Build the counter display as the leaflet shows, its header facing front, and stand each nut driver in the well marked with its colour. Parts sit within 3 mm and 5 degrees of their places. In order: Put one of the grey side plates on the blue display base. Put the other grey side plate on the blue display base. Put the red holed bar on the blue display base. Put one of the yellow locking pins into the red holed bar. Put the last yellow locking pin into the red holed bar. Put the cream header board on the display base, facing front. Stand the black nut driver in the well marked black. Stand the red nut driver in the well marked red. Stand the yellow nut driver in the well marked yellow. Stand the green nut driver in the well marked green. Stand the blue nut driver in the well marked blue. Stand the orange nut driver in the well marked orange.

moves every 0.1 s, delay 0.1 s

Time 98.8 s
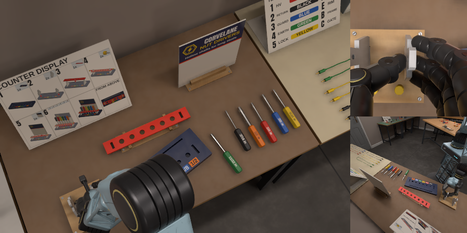C567 R436846324480589542592503539002t500486675i530512678m500512678r470511678e492677287

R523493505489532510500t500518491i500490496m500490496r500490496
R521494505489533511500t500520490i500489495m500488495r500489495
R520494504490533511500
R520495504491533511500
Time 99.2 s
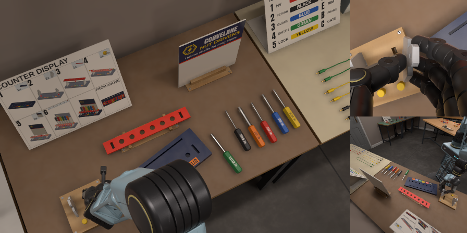C567 R445843326484592537598519496002t500487675i530512678m500512678r470510678e499673284

R519495504491533511500
R519496505491533511500e518496498
R518496505491533511500e518497498
R518496505491533511500
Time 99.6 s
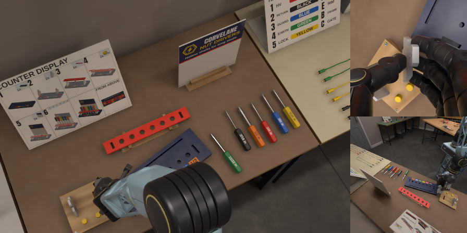C567 R453841327486594532581530449002t500487675i530512677m500512678r470510677e507671283

R517496506492533511500
R517497506492533511500
R517498507492532511500
R517498507493533511500
